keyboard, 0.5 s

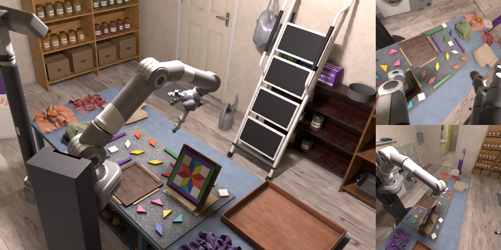R -8 1010 1546, -57 81 14, -11 -24 96, 152, tips 0 -93 176, 30 125 157, 0 90 178, -30 125 157. Base. Camera 1435, 3 57 82, 100 -6 0

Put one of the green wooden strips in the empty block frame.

> a12 f95 w23 k13 e15
